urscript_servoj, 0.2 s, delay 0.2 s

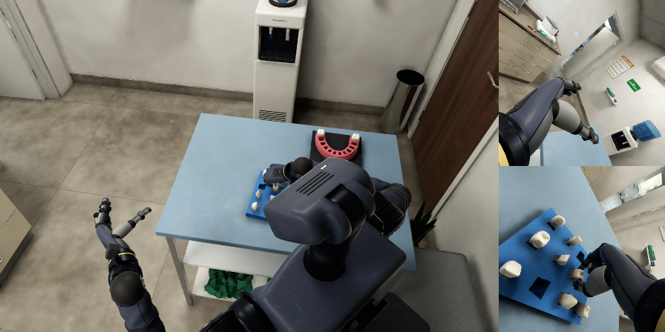R joints 9 53 -22 115 36 -63 -5, 493 -321 898, 14 -32 -94, 83 56 -7, 11, tips 15 27 125, 16 63 125, 6 43 73, -10 40 65, -21 39 59. L joints 11 18 15 139 40 -66 87, 510 217 1228, 58 -81 -5, -81 -58 5, 96, tips 15 12 123, 21 -106 124, 4 -106 125, -13 -107 122, -28 -104 102. Torso joints 765. Base. Camera -101 321 1997, 50 -43 -75, -64 -77 1
servoj([0.1609, 0.9323, -0.3839, 2.0141, 0.6256, -1.0965, -0.0847]) # right
rq_move(226) # right
set_thumb([0.015, 0.027, 0.125]) # right
set_index([0.016, 0.063, 0.125]) # right
set_middle([0.006, 0.043, 0.073]) # right
set_ring([-0.010, 0.040, 0.065]) # right
set_little([-0.021, 0.039, 0.059]) # right
servoj([0.1991, 0.3170, 0.2532, 2.4324, 0.6920, -1.1526, 1.5117]) # left
rq_move(0) # left
set_thumb([0.015, 0.012, 0.123]) # left
set_index([0.021, -0.106, 0.124]) # left
set_middle([0.004, -0.106, 0.125]) # left
set_ring([-0.013, -0.107, 0.122]) # left
set_little([-0.028, -0.104, 0.102]) # left
set_torso([0.765])
set_base([0.000, 0.000, 0.0000])

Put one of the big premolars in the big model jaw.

servoj([0.2032, 0.9810, -0.3536, 2.0585, 0.7044, -1.1558, -0.0912]) # right
rq_move(255) # right
set_thumb([0.017, 0.046, 0.119]) # right
set_index([0.018, 0.045, 0.119]) # right
set_middle([0.007, 0.043, 0.069]) # right
set_ring([-0.010, 0.040, 0.061]) # right
set_little([-0.020, 0.040, 0.054]) # right
set_base([0.000, 0.000, -0.0001])
